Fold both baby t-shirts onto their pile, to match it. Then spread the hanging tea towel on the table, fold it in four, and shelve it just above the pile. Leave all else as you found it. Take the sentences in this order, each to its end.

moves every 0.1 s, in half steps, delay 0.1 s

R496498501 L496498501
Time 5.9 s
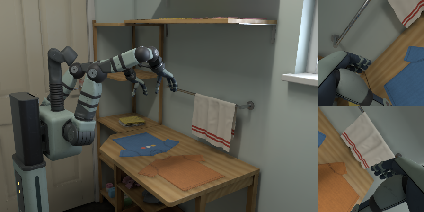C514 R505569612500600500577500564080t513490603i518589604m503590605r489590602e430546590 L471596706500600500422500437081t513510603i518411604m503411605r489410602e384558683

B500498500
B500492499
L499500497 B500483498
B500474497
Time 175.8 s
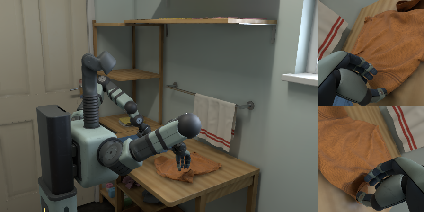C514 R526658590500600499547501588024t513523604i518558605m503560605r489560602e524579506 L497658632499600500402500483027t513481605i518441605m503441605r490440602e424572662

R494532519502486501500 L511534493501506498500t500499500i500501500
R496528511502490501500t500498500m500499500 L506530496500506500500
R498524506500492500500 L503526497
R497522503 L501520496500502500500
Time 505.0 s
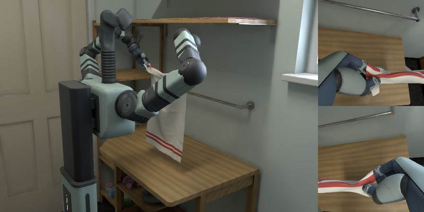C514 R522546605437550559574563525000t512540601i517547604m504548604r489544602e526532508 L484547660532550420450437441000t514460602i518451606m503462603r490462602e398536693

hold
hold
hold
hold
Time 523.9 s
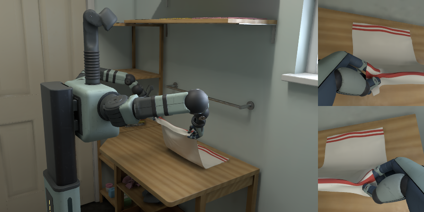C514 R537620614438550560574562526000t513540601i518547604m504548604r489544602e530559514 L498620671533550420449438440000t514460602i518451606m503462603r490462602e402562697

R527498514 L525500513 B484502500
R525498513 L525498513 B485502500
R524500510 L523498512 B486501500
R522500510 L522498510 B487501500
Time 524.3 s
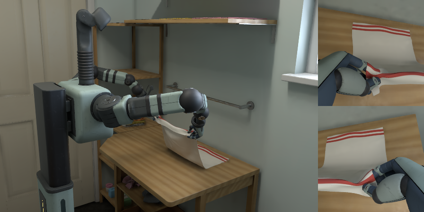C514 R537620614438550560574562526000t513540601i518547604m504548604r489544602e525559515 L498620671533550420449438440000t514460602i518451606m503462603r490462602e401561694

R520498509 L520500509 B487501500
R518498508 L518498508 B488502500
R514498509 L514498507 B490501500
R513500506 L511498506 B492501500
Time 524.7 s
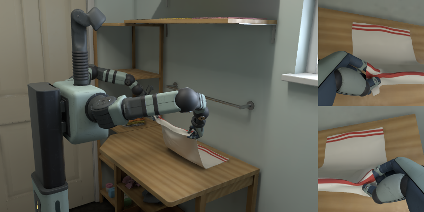C514 R537620613437550560574562526000t513540601i518547604m504548604r489544602e521559516 L498620671533550420449438440000t514460602i518451606m503462603r490462602e401560691

R511500506 L511500506 B494501500
R508500503 L508500503 B495501500
R504498501 L503498503
L500498500
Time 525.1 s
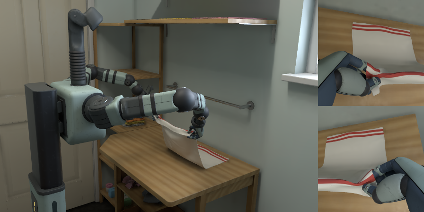C514 R537621614437550560574562526000t513540601i518547604m504548604r489544602e519559517 L498620671533550420449438440000t514460602i518451606m503462603r490462602e401560689

hold
hold
hold
hold
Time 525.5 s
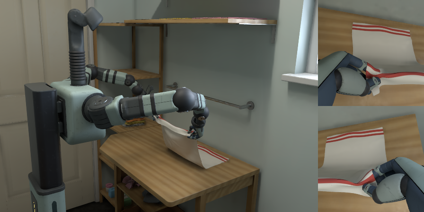C514 R537621614437550560574562526000t513540601i518547604m504548604r489544602e518559517 L498620671533550420449438440000t514460602i518451606m503462603r490462602e401560689

hold
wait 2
R491506495 L491506495
R484514490499500502500 L485514488499500502500
R479520487 L479522487
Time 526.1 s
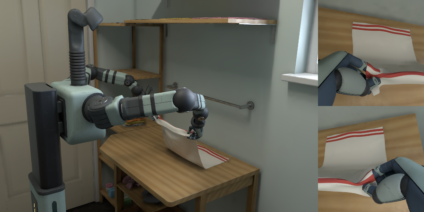C514 R536622613437550560574562526000t513540601i518547604m504548604r489544602e518559516 L497621670533550420449438440000t514460602i518451606m503462603r490462602e401560689

R478522484497500501500 L479522487497500501500
R476526483497500503500 L476526483497500503500
R474528483 L474528483
R473530480497500503500 L474530483499500504500
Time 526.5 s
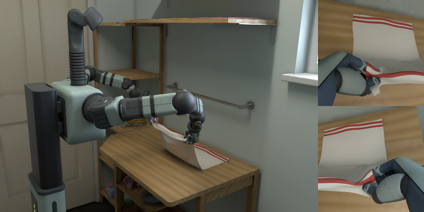C514 R532627610436549560573564525000t513540601i518547604m504548604r489544602e518561514 L493627667532550419450436441000t514460602i518451606m503462603r490462602e398563690

R471530480497500503500 L473530480499500504500
R471532480499500504500 L469532479497500503500
R469534479499500504500 L469534481497500503500
R469534479497500503500 L469534481497500503500
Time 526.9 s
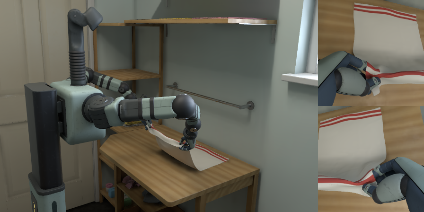C514 R526634606435549559571566524000t513540601i518547604m504548604r489544602e518564511 L487634663531549418452434442000t514460602i518451606m503462603r490462602e395565691

R469534479497500503500 L469536479497500503500
R467536478497500503500 L467536478497500503500
R465536478497500503500 L467536478499500504500
R467534478496500505500 L467536478498500506500
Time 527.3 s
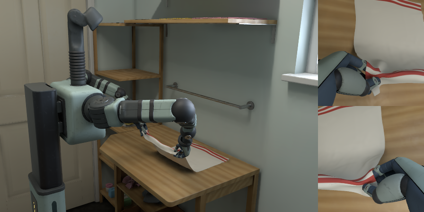C514 R520642602434549558570568522000t513540601i518547604m504548604r489544602e518567509 L481641659530548417453432444000t514460602i518451606m503462603r490462602e392569691

R470536477498498506500 L469536479496500505500
R470536477498498506500 L469536479494502504500
R469536479498500506500 L469536481
R469534479498500506500 L469534481497502503500
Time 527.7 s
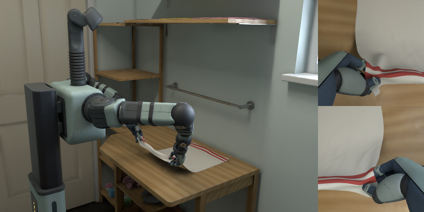C514 R513649597432547556567571521000t513540601i518547604m504548604r489544602e518570507 L474649655527547416456429446000t514460602i518451606m503462603r490462602e390572691

R470534477498498506500 L470532481494500504500
R473530480498498506500 L472532482494500504500
R474530483 L474532483497502503500
R476530483499500504500 L474530483497502503500e498518499
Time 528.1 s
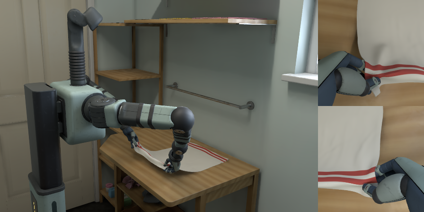C514 R508657593430545555564574521000t513540601i518547604m504548604r489544602e517574505 L468657651526545414457426448000t514460602i518451606m503462603r490462602e389575692

R477528481498498506500e499520496 L476526483497500503500e496520499
R478524484 L477524486497500503500
R480522485497500503500 L481522487
R484520486 L482520490497500503500
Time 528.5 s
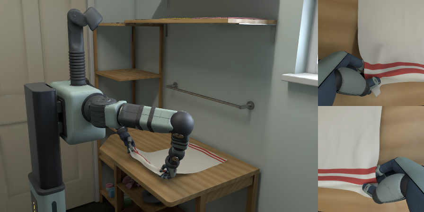C514 R503663590428543554561576520000t513540601i518547604m504548604r489544602e517577504 L464662648524543413459424450000t514460602i518451606m503462603r490462602e388579692

R485516488499500502500 L484516490
R489508494 L489508494
hold
hold
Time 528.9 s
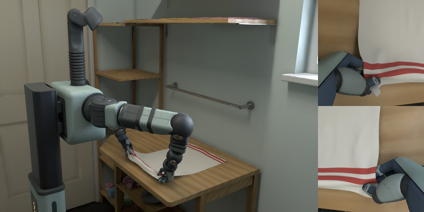C514 R501666588428543554560577520000t513540601i518547604m504548604r489544602e517579504 L461665647524543413460423451000t514460602i518451606m503462603r490462602e387580691

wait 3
R498498499 L499498497
R496496499t502508497i499492497m500497499r500501500 L498496495t500489495i499512495m501501499r500498500
R494494498t501497501i499499499m500501500r500505500 L498494495500502500500t499501500i500505498m501495501r500493500
R494494498t500489503i499502501m500502501r500506500 L497494497t499506502i500503499m500492501r500492500
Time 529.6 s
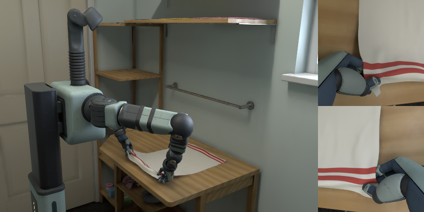C514 R500665589427543554560577520000t513540601i518548605m504548604r489545602e517579504 L461665646524543413460423451000t514460602i518451606m503462604r490461602e387580691

R497494497t500484503i499507501m500506501r500508500 L497494497t498512503i500499500m500488502r500494499
R497496497t500487503i500504501m500503501r500503500 L497496497i499502500m500491502r500495500
R494496498t500491501i500505500m500504500r500505500 L497496497t498511501i500498500m501491501r500494500
R494496498t500498500i500501500m500501500r500502500 L497496497t499503500i500499500m500498500r500496501
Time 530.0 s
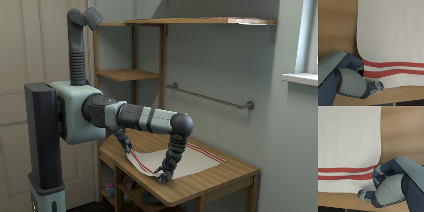C514 R500664588428543554560577520014t513526605i518553606m504552605r489552602e517578503 L461664646523543412459422452006t513470605i518452606m503451605r490453602e387580691

Rt500497500i500504500m500504500r500505500 L496496499t500503500i500496500m500497500r500495500
R497498497t500494500i500506500m500507500r500507500 L494498498t500505500i500493500m500495500r500493500
R498498493i500506500r500507500 L494498500t500508500i500490500m500492500r500491500
R501498490t500495500 L490498505t500508500i500491500m500492500r500491500
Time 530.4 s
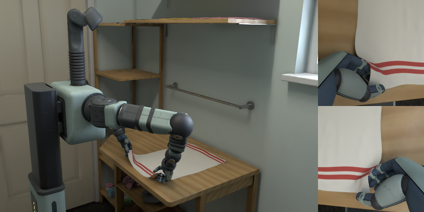C514 R499664588428543554560577520023t513521605i518557605m504558605r489558602e516578503 L460664645523543413460422452016t512475605i518447606m503446605r490446602e386580691

R506500483i500502500 L487498513
R509500480 L484500516
R510498478 L483500518
R510498478 L482500517
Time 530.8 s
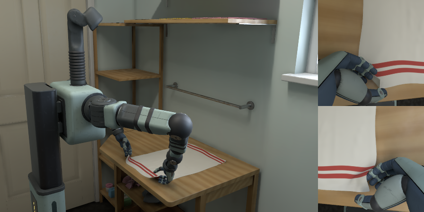C514 R501664584428543554561577520029t512518605i518560605m504560605r489561602e515578500 L458664648523543413459423452030t512481605i518439606m503439605r490439602e383579691

R512498479499500502500 L483498519
R512498479 L485496518
R510496478 L485494518
R509494480 L486494516
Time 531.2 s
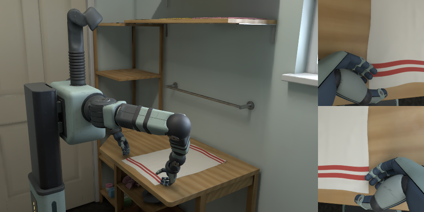C514 R504664580427543554560578519030t512518605i518560605m504560605r489561602e514577497 L454663652523543413459422452030t512482605i518439606m503439605r490439602e379578691

R507492486 L487494513
R504492489501498498500 L491494508
R500492494499490489500 L495490502510508497500
R499488497499482478500 L496488499521516494500
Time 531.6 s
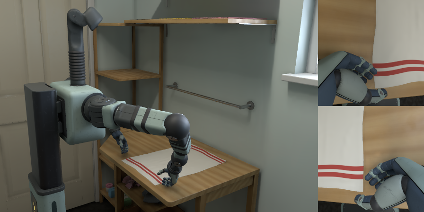C514 R505662577427544553561577520030t512518605i518560605m504560605r489561602e512576494 L452662655523543413459423451030t512482605i518439606m503439605r490439602e376578691

R498486499498480474500 L499488497526520492500
R497486501496480473500 L499486496526522492500
R496486501496478473500 L499486496525522494500
R496484501496478473500 L499486496525522494500
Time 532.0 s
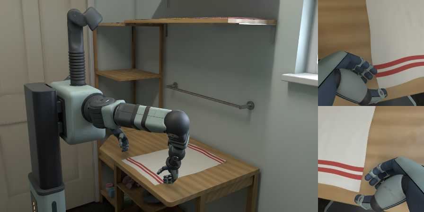C514 R505660577430558541571565528030t512518605i518560605m504560605r489561602e512574494 L452660655513558419447435445030t512482605i518439606m503439605r490439602e376575691

R496484501496478473500 L498486495525522494500
R496486501498478474500e502494507 L498484493526520492500
R494488500498478476500e501496503 L498486493526520492500
R494488500498480476500 L499488496526522492500
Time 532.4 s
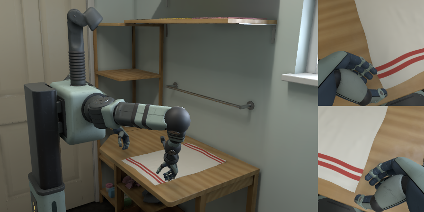C514 R504658577437572529577551539030t512518605i518560605m504560605r489561602e513571495 L452658654505572431436449443030t512482605i518439606m503439605r490439602e377573691

R496488501496480473500 L499492496525522494500
R495492502496478473500r500499500 L498494493525520494500i500501500
R493496502498480476500 L499496491523520493500
R491498501498482476500t500501500i500499500 L499496491523518493500m500501500r500501500
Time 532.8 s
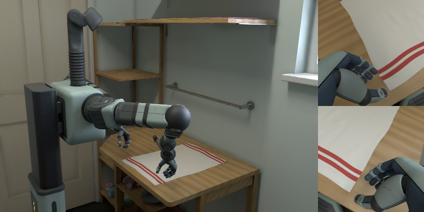C514 R504657577448583519578538550030t512518605i518560605m504560605r489561602e513569496 L451657654499584445425463445030t512482605i518439606m503439605r490439602e379571691

R490498503497482478500 L499498489523518495500t500499500e514504503
R490498505497482478500m500499500e508496520 L499500489521518494500i500501500e516502503
R489500507499482478500 L503500486521518494500e523500501
R487502508499482478500t500501500i500499500r500499500 L503500486522518493500m500501500r500501500e524502504
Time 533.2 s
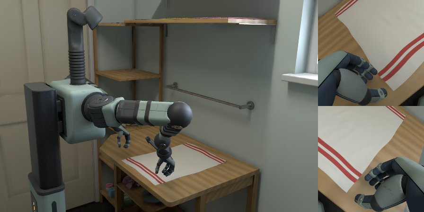C514 R502657577461591511577525559028t513519605i518560605m504560605r489560602e515568500 L452657652496591460417474451028t512481605i518440606m503440605r490440602e381571691

R486498510497482478500 L504500482522518493500e528500503
R483502511497482478500m500499500r500499500 L504504482521518494500t500499500i500501500e535502503
R485504512498482476500 L505504480523518495500
R483504511498480476500t500501500i500499500r500499500 L505504479523518493500t500498500i500501500r500501500
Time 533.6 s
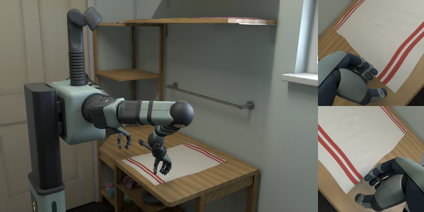C514 R500658580476597505571514568027t513520605i518559605m504559605r489559602e517568505 L453658649496597476410486459027t512481605i518441606m503441605r490441602e387571692

R483504513497480478500 L505506479522518493500t500499500m500501500
R482506515499482478500m500499500r500499500 L505506479521518494500t500499500
R480508514499482478500t500501500 L506508477521518494500
R483508513498484480500 L505508479521516494500
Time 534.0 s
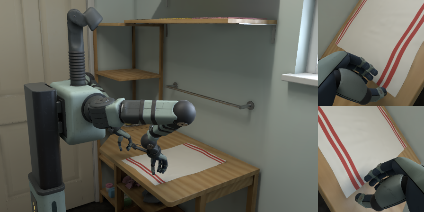C514 R498659582490599501564506577025t513520605i518558605m504558605r489559602e519570513 L454659646498599490405495469025t512480605i518442606m503442605r490441602e395573691

R489504509498490487500 L503506486514510496500
hold
hold
hold
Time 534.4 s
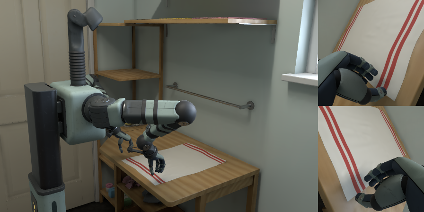C514 R496660584499600500558501581024t513521605i518558605m504558605r489558602e521571520 L455660643500600500403500476025t512479605i518442606m503442605r490442602e401575690

hold
B507500500
B518500500
L504500501 B531501501
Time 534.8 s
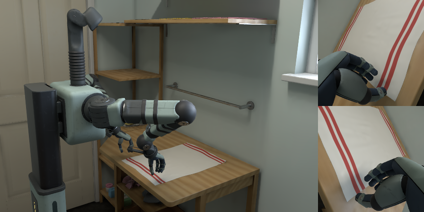C514 R496660585500600500558500581024t513521605i518558605m504558605r489558602e521572520 L456660644500600500403500476025t512479605i518442606m503442605r490442602e402575691

B541501501
B547501501
B548501501
B544501501
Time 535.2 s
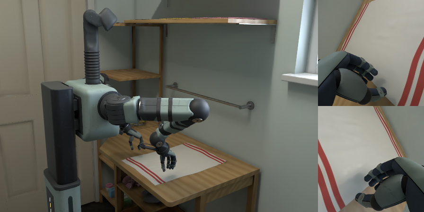C514 R509660594499600500558501581024t513521605i518558605m504558605r489558602e534571530 L469660653500600500403500475025t512479605i518442606m503442605r490442602e415574700

B537501501
B526500501
B513500500
hold
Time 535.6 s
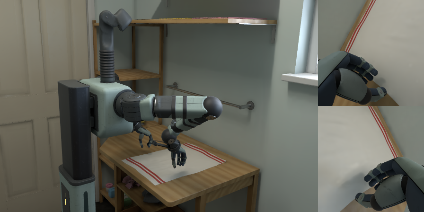C514 R523660604499600500558501581024t513521605i518558605m504558605r489558602e548571539 L483661663500600500403500475025t512479605i518442606m503442605r490442602e427574709

hold
hold
hold
hold
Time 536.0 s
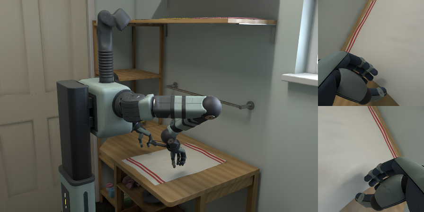C514 R522660603500600500558500581024t513521605i518558605m504558605r489558602e548571539 L482660662500600500403500475025t512479605i518442606m503442605r490442602e428574710

hold
hold
hold
R509496505 L508496507
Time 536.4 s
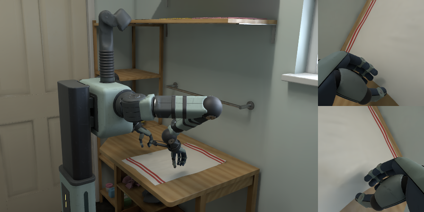C514 R523660604499600500558501581024t513521605i518558605m504558605r489558602e548571540 L482660663500600500403500475025t512479605i518442606m503442605r490442602e428574710

R521494513501502498500 L520494515501498498500
R529492520501504498500 L527492520501496498500
R530492523501504498500 L529490520501496498500
R534492524503504499500 L532490524501496498500
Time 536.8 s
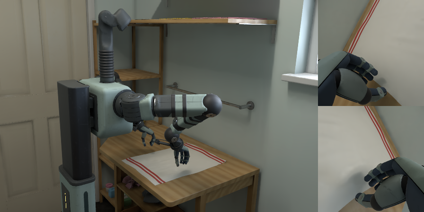C514 R528659607500600500559500580024t513521605i518558605m504558605r489558602e548570541 L487659666501600500404501474025t512479605i518442606m503442605r490442602e429573709

R536492523503504499500 L536490525501496498500
R540492526501504496500 L539492528503496499500
R543492529501506496500 L540492531503496497500
R544494532 L542494531501494496500
